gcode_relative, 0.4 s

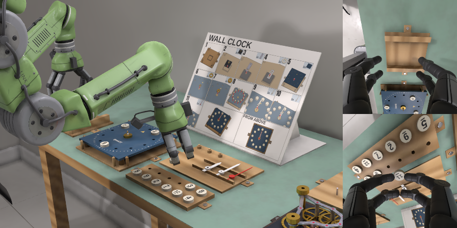R 422 -214 53, 17 -9 -98, 50 87 1, 17, tips 18 -17 131, 18 16 131, -18 8 127, -18 -8 128. L 425 305 94, 0 0 -100, 100 0 0, 80, tips 18 48 147, 18 -48 147, -18 -48 146, -18 48 146. Base. Camera -297 -1075 588, 59 73 -35, 76 -64 -6

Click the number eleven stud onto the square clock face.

T1 G91 G1 X33.0 Y86.9 Z1.3 A0.0 B0.0 C0.0 S2.4
T1 M100 (thumb) -0.1 3.5 -1.6
T1 M100 (index) 0.0 -4.7 -2.5
T1 M100 (middle) 0.0 -3.1 -1.4
T1 M100 (ring) 0.0 4.2 -1.6
T2 G91 G1 X0.3 Y0.0 Z-0.1 A0.0 B0.0 C0.0 S80.1
